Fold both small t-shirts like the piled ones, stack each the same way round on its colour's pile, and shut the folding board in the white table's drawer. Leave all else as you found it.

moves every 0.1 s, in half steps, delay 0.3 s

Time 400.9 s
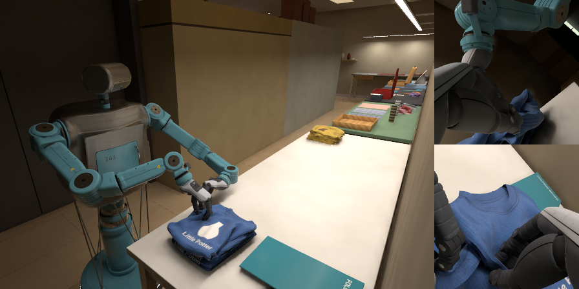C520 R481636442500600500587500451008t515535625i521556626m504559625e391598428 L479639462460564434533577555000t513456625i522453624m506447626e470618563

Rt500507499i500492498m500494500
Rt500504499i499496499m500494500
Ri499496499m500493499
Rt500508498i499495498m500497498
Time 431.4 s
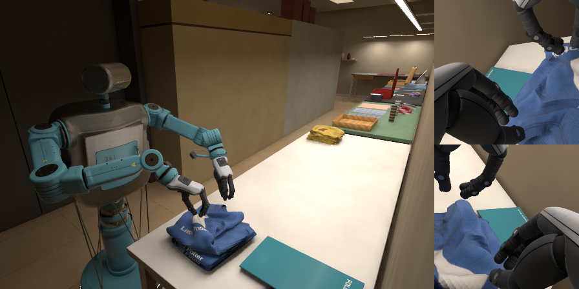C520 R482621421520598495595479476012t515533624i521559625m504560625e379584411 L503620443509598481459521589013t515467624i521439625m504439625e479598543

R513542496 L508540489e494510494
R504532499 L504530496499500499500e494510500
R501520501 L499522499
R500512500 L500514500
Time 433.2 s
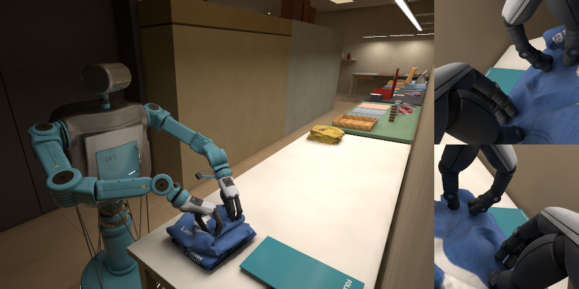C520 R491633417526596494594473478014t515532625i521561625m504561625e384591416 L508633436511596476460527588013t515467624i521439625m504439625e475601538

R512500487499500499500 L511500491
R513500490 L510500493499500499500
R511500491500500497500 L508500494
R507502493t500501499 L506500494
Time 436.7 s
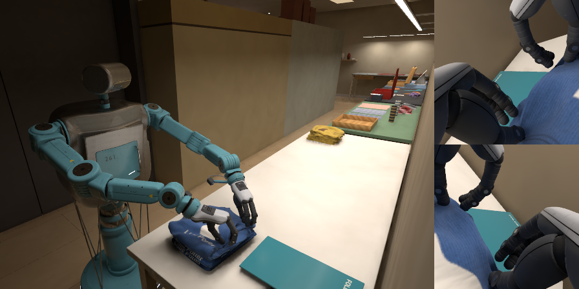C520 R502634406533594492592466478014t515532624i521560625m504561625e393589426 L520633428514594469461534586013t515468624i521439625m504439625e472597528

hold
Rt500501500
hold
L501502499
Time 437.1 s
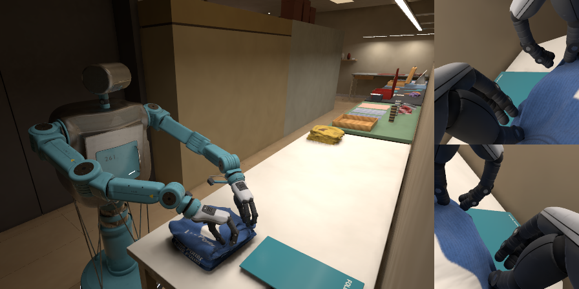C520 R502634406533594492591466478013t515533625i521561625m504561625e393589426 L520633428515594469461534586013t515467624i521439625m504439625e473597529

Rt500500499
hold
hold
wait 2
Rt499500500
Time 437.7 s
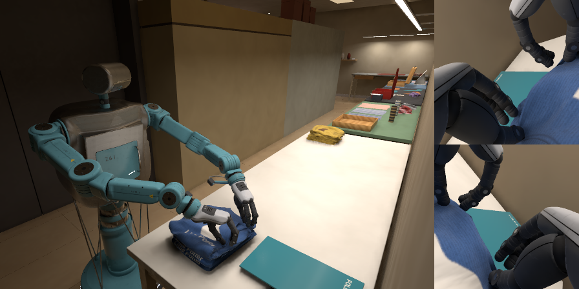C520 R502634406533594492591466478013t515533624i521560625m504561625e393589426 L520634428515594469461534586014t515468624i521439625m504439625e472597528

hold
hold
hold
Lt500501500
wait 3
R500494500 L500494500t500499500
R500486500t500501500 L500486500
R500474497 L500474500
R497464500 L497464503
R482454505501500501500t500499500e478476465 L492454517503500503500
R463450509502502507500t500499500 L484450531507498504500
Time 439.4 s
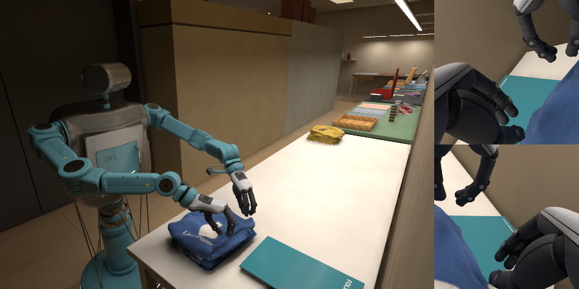C520 R497622408530595492592469477013t515533624i521561625m504561625e386583416 L517622433513595472460531586013t515467624i521439625m504439625e477594535

R423460523506504517500 L460460567516498510500
R420462526506504517500 L456464569514500508500
R417472528505504515500e456474471 L452472570513500507500
R417480531503504514500e456478474 L449478570513500507500
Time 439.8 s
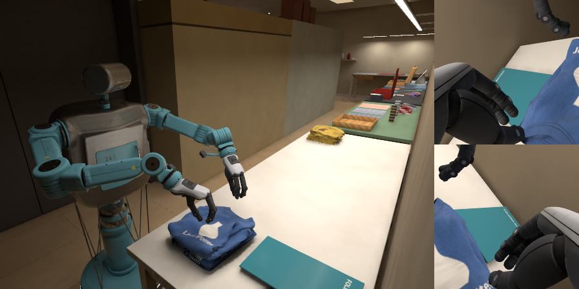C520 R481613412518598495594481472013t515533624i521561625m504561625e376578408 L510613447508598483458519589013t515467624i521439625m504439625e482591546

R416482535504502513500e456482477 L446482570511500505500
R417482534504502513500 L445484569511500505500
R426484531504502510500 L449488562510502507500
R438488527504502510500 L459488552509502506500
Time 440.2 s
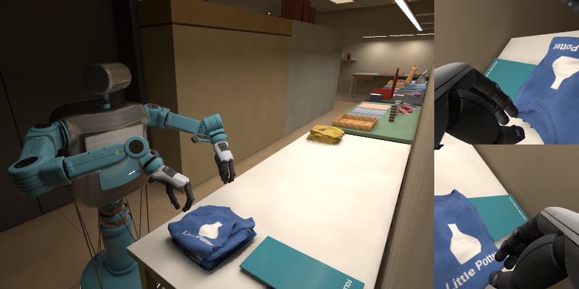C520 R463607418509600497594491469013t515533624i521561625m504561625e366573402 L499607462504600492457509590013t515467624i521439625m504439625e484589557

R454492519 L468492539507500504500
R468494513503500506500 L479494527504500504500
R482496507 L489496514
L496498504501500501500
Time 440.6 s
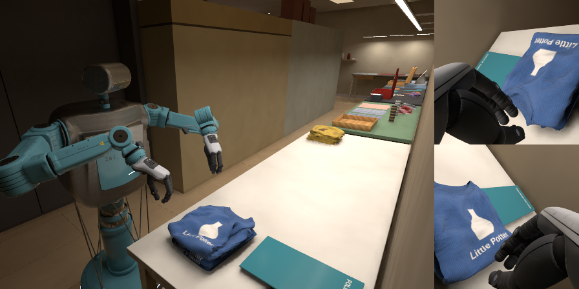C520 R448604424502600499594498467013t515532624i521561625m504561625e359572399 L489604475501600498457502590013t515467624i521439625m504439625e485588564

hold
hold
hold
hold
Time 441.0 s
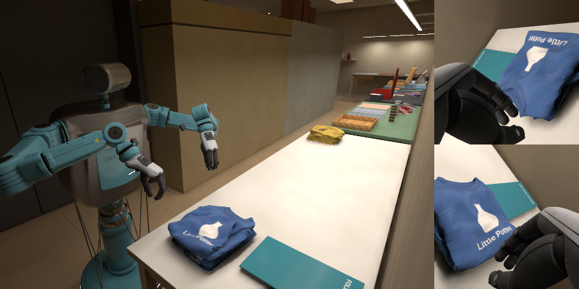C520 R444603426500600500594500467013t515533624i521561625m504561625e358571399 L487603478500600500457500590013t515467624i521439625m504439625e485588565

B497499500
B489494500
B478488500
B466482500
L496498501 B457477500
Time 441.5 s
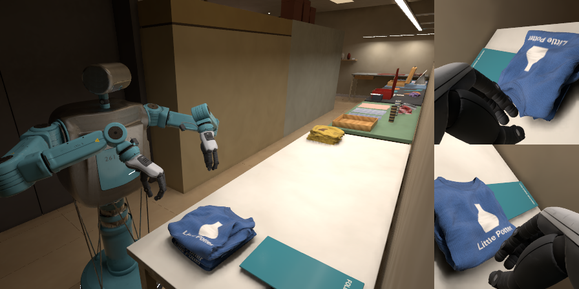C520 R444604426500600500594500467013t515533624i521561625m504561625e356571399 L486604478500600500457500590013t515467624i521439625m504439625e483588565

B451474500
B448472500
B447471500
B449472500
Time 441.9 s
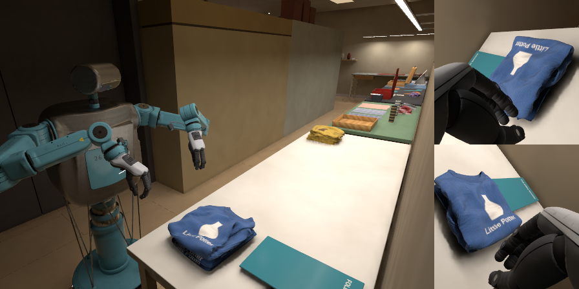C520 R425603430500600500594500467013t515533624i521561625m504561625e336571403 L468604482500600500457500590013t515467624i521439625m504439625e463588569

B453475500
B460479500
B470484500
B481489500
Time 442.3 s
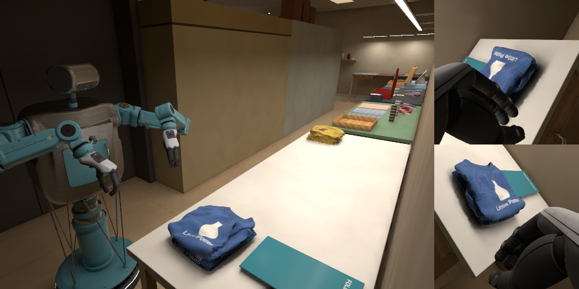C520 R399603434500600500594500467013t515533624i521561625m504561625e310571408 L442603487500600500457500590013t515467624i521439625m504439625e437588574

B492496500
hold
hold
hold
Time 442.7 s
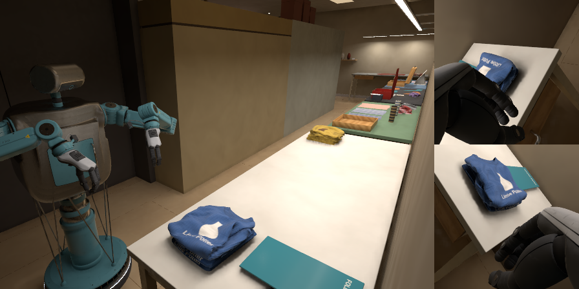C520 R385603437501600500594499467013t515533624i521561625m504561625e300571410 L428603489500600500457500590013t515467624i521439625m504439625e427588576

hold
hold
hold
hold
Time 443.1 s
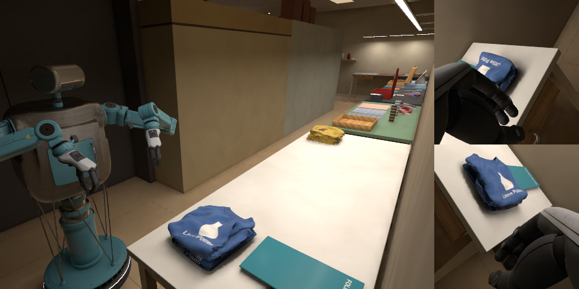C520 R386603437500600500594500467013t515533624i521561625m504561625e300571410 L429603489500600500457500590013t515467624i521439625m504439625e427588576

L501508504497498497500t500503500i500497500m500498500
L506518508491496494500t500508500i500492500m500492500
L509528514486492492500t500513500i500487500m500487500
L510534518483490489500t500514500i500487500m500487500
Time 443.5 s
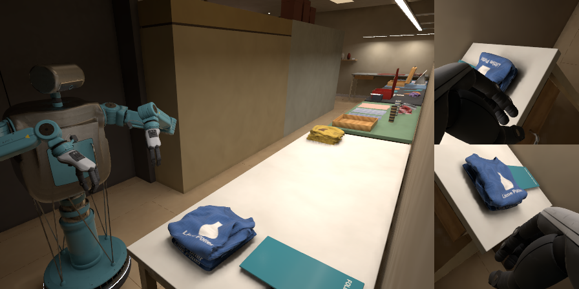C520 R386603437500600500594500467013t515533624i521561625m504561625e300571410 L429604490501600499456501590014t515467624i521439625m504439625e427588577

L512544525480488486500
L515552528474486483500t500505500
L515556528473486482500
L515554528474486483500
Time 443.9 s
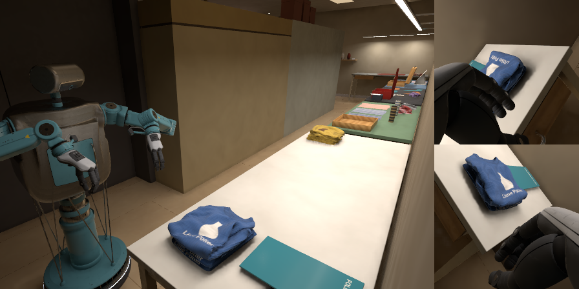C520 R386603437500600500594500467013t515533624i521561625m504561625e300571410 L432611493509599487451516585042t515482625i521425625m504425625e424594588

L515554525474486483500
L516556524474486481500
L517560522474486481500
L519564518474486481500
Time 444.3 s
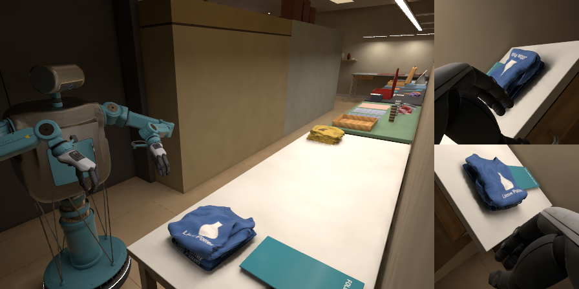C520 R386603437500600500594500467013t515533624i521561625m504561625e300571410 L436623498524592470445538574045t515483625i521424625m504423625e417600603

L523570511476486479500e448560517
L527578507478486476500e439572503
L527582504478486476500e429582490
L526580502478486476500e419586477
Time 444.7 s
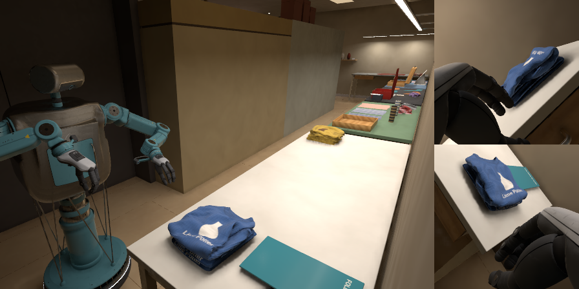C520 R386603437500600500594500467013t515533624i521561625m504561625e300571410 L440636501539581456445559559045t515483625i521424625m504423625e407611611

L523572502480486478500e423576470
L520562502486488480500
L514546500488492486500
L510532498491494489500
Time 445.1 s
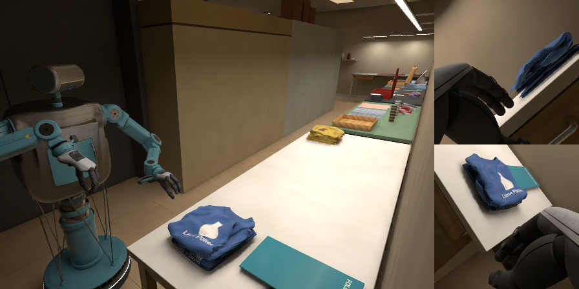C520 R386603437500600500594500467013t515533624i521561625m504561625e300571410 L447652502556565449451576543045t515483625i521424625m504423625e391628607

L506516500
hold
hold
hold
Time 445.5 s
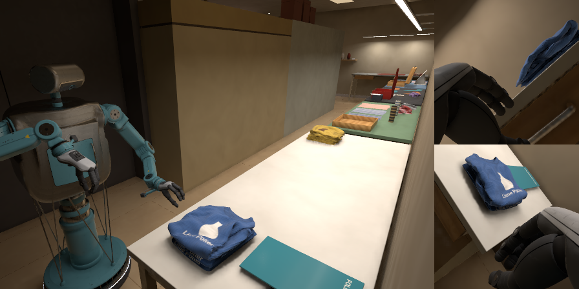C520 R386603437500600500594500467013t515533624i521561625m504561625e300571410 L449660502563558448455582537045t515483625i521424625m504423625e385634602

hold
hold
hold
L501498499
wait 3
L503504497497500497500t500493500i500504500m500505500
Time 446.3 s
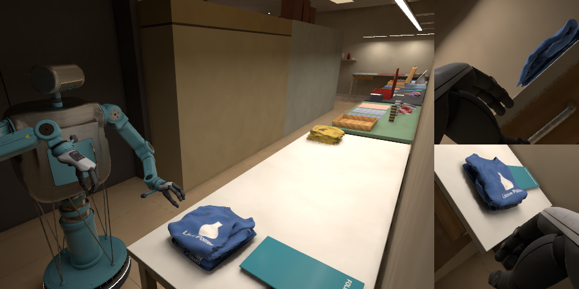C520 R386603437500600500594500467013t515533624i521561625m504561625e300571410 L449660502563558448456582537045t515483625i521424625m504423625e385633602

L507510493496500496500
L514516488494500494500i500504500m500505500
L517520486493500493500i500501500m500501500
L521524484491500489500t501493499i500504500m500502500
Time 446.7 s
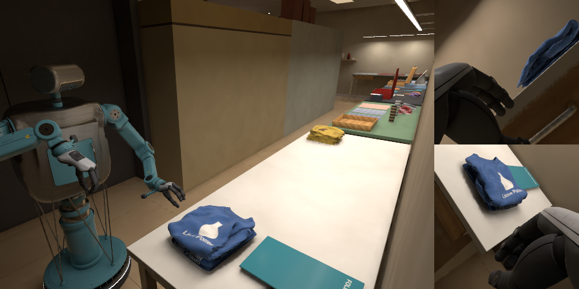C520 R386603437500600500594500467013t515533624i521561625m504561625e300571410 L450661501565555447457583535035t515478625i521427625m504428625e385634600

L524526481491500489500t500499500i500499500m500501500
L525524480493500490500t500495499i500503500m500502500
L525520480494500492500t500503500i500501500m500501500
L522518480t500503500i500501500m500499500
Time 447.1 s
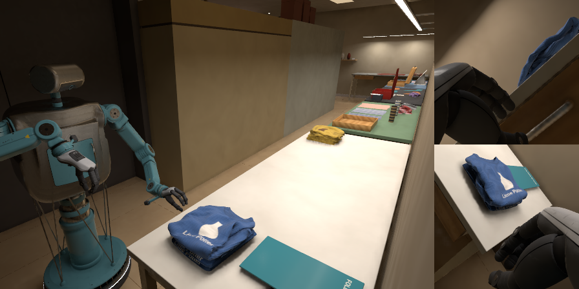C520 R386603437500600500594500467013t515533624i521561625m504561625e300571410 L455665497568548444463588530029t515474624i521429625m504429625e388635593

L524516481499500499500m500499500
L522514483
L519514483
L520512486500500500500
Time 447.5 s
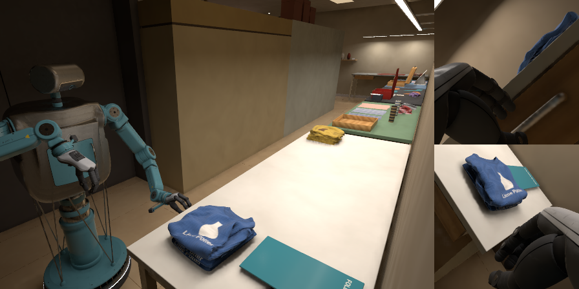C520 R386603437500600500594500467013t515533624i521561625m504561625e300571410 L460669493570543443467590527031t515476624i521430625m504429625e391635583

L515510487
L511506491
L507504496
L503502497499500499500
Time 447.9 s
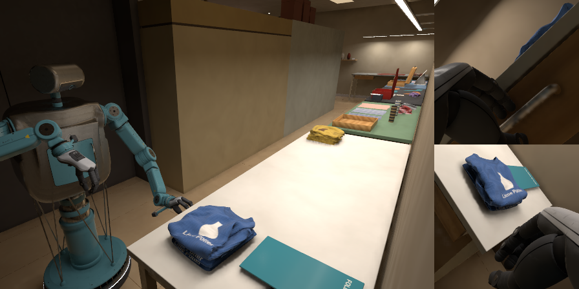C520 R386603437500600500594500467013t515533624i521561625m504561625e300571410 L464671489570543442467590527032t515476624i521430625m504429625e393634576

hold
hold
hold
hold
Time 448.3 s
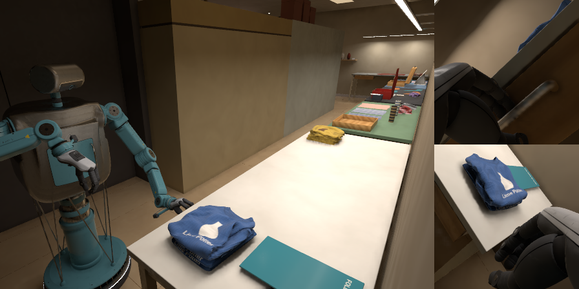C520 R386603437500600500594500467013t515533624i521561625m504561625e300571410 L465672489570542442468591527032t515476624i521430625m504429625e394634574

L501502501
hold
L500502500
hold
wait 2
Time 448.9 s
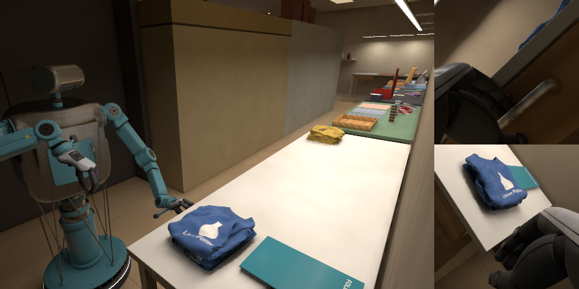C520 R386603437500600500594500467013t515533624i521561625m504561625e300571410 L465672489570542442468591527032t515476624i521430625m504429625e394634574

Lt500495500i500504500m500505500
hold
Li500504500m500505500
Lt500496500i500504500m500505500
Lt500497500i500504500m500505500
Lt500497500i500504500m500505500
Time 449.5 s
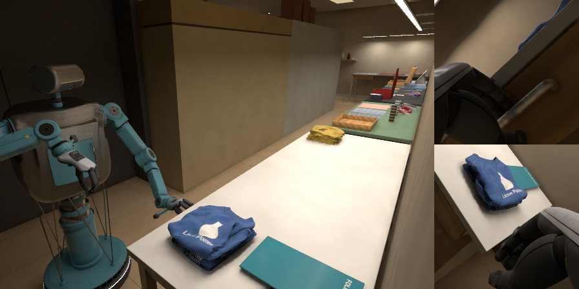C520 R386603437500600500594500467013t515533624i521561625m504561625e300571410 L465672489570542442468591527023t515472624i521433625m504434625e394634574

Lt500497500i500504500m500505500
Lt500496500i500504500m500505500
Lt500496500i500505500m500505500
Lt500496500i500505500m500505500
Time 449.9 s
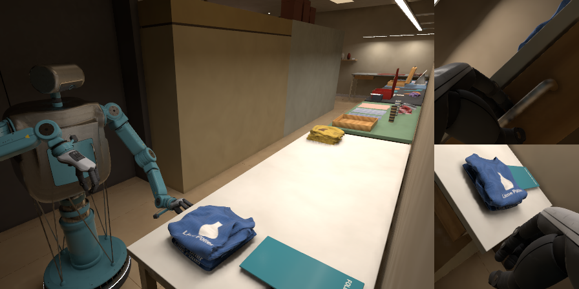C520 R386603437500600500594500467013t515533624i521561625m504561625e300571410 L465672489570542442468591527015t515469624i521438625m504440625e394634574

Lt500496500i500505500m500505500
Lt499496500i500505500m500505500
Lt499496500i500505500
Lt500496500i500500499
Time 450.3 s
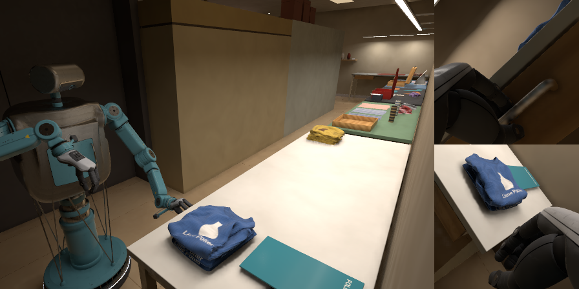C520 R386603437500600500594500467013t515533624i521561625m504561625e300571410 L465672489570542442468591527004t516464624i521444625m504446625e394634574

Lt500496500i500500499
Lt501496498i500506498m500502499
Lt502485494i499514496m501506497
Lt503475487i498521491m501510494
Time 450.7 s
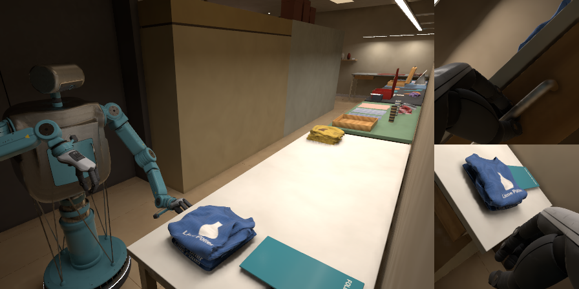C520 R386603437500600500594500467013t515533624i521561625m504561625e300571410 L465672489570542442468591527000t515460624i521445625m504449626e394634574

Lt503472485i498522489m501510494
Lt503473486
hold
L496498504
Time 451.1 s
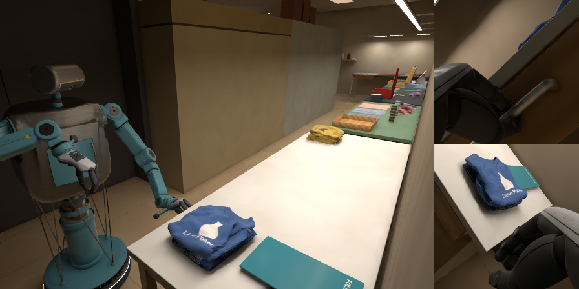C520 R386604437500600500594500467013t515533624i521561625m504561625e300571410 L465672489570542442467591527000t515457623i521448625m506452624e394634573

L493498504i499521490
L489498509
L485498513
L478498517
L474498522
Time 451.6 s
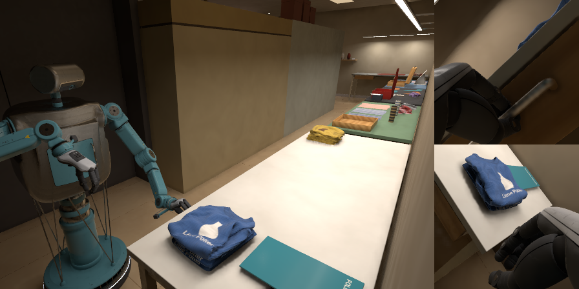C520 R386604437500600500594500467013t515533624i521561625m504561625e300571410 L465672489570542442467591527000t516457623i520448625m506452624e394634574

L469498523500500500500
L468498525
L467498526
L464498529
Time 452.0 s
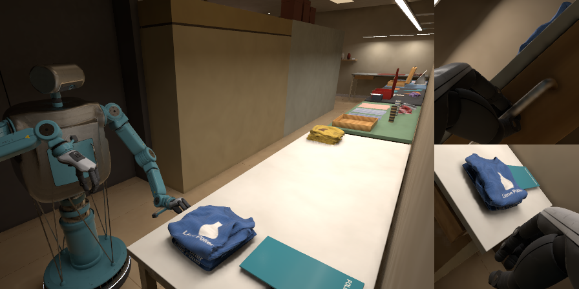C520 R386604437500600500594500467013t515533624i521561625m504561625e300571410 L462672491570542442467591527000t516457623i521448625m506452624e392635579

L461498532
L460498533
L457498533
L457498533
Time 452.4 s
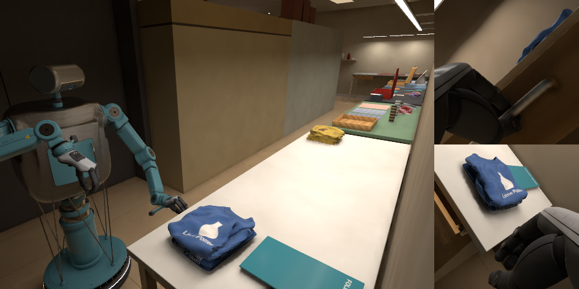C520 R386604437500600500594500467013t515533624i521561625m504561625e300571410 L457672496570543442467590527000t516457623i521448625m506452624e389636586

L457498533t502475487i498522489
L457498533
L457498533
L455498535
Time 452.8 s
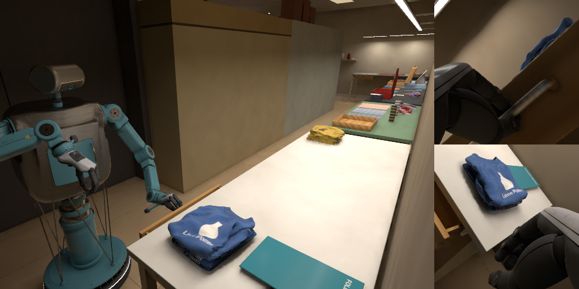C520 R386604437500600500594500467013t515533624i521561625m504561625e300571410 L449672502570543442467590527000t516457623i521448625m506452624e386636594

L455498535
L455498535
L457498533e475496534
L457498533
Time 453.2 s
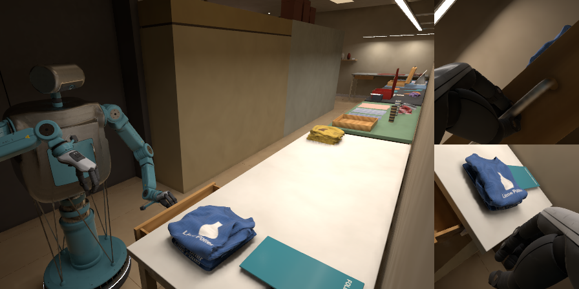C520 R386604437500600500594500467013t515533624i521561625m504561625e300571410 L442672508570543442467591527000t516457623i522448625m506452624e383635600

L457498533
L455498535
L455498535
L455498535
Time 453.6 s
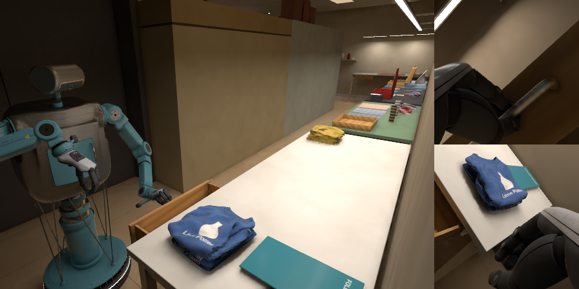C520 R386604437500600500594500467013t515533624i521561625m504561625e300571410 L435672513570543442467591527000t516457623i522448625m506452624e379634607

L457498533
L457498533
L458498532
L461498529
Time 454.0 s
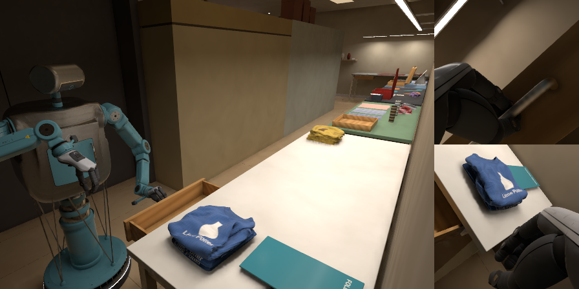C520 R386604437500600500594500467013t515533624i521561625m504561625e300571410 L428672519570542442467591527000t516457623i522448625m506452624e376632612

L467498526
L472498520
L480498514
L486498509
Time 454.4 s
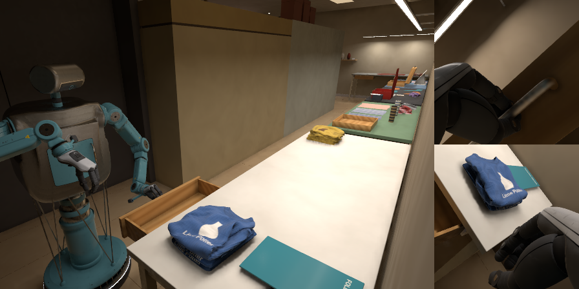C520 R386604437500600500594500467013t515533624i521561625m504561625e300571410 L422672525570542442467591526000t516457623i522448625m506452624e373630616

hold
hold
L480498514
L469498523
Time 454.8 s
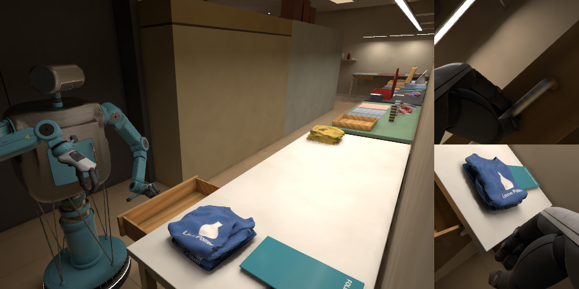C520 R386604437500600500594500467013t515533624i521561625m504561625e300571410 L420672526570542442467591527000t516457623i522448625m506452624e373630617

L464498526
L464498526
L467498526t501476488
L467498526
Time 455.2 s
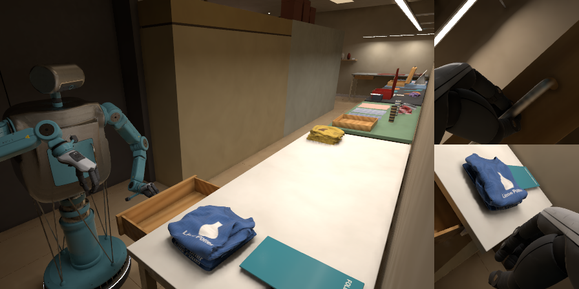C520 R386604437500600500594500467013t515533624i521561625m504561625e300571410 L416672529570542442467591526000t516457623i522448625m506452624e372629619

L475498517
hold
hold
L480498514
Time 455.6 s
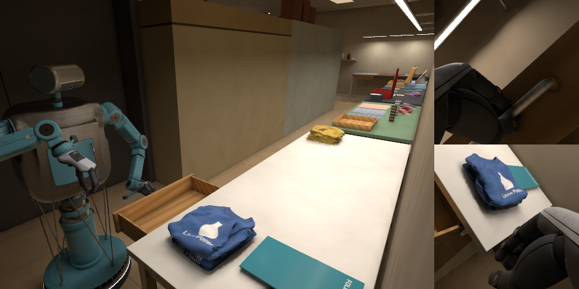C520 R386604437500600500594500467013t515533624i521561625m504561625e300571410 L412672533570542442467591527000t516457623i522448625m506452624e370628621

L469498523
L464498526
L464498526
L467498526
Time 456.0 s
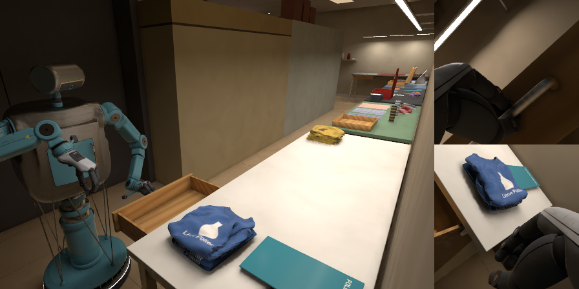C520 R386604437500600500594500467013t515533624i521561625m504561625e300571410 L410672534570542442467591526000t516457623i522448625m506452624e369627623

L467498526
L475498517
L485498510
hold
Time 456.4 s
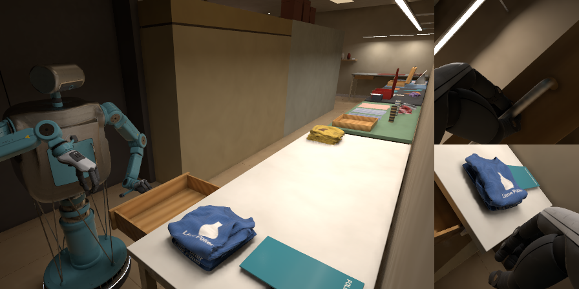C520 R386604437500600500594500467013t515533624i521561625m504561625e300571410 L405672538570542442467591527000t516457623i522448625m506452624e367625625

hold
L480498514
L469498523
L462498528
L464498526
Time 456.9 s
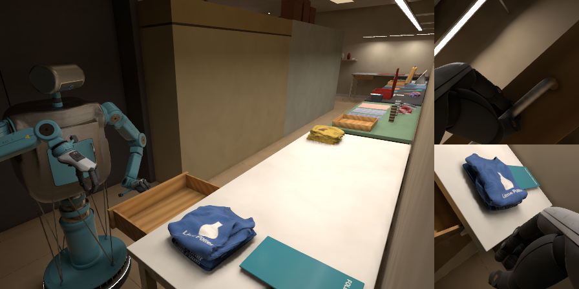C520 R386604437500600500594500467013t515533624i521561625m504561625e300571410 L404672539570542442467591526000t516457623i522448625m506452624e367625625

L467498526
L468498525i497523488
L473498519
hold
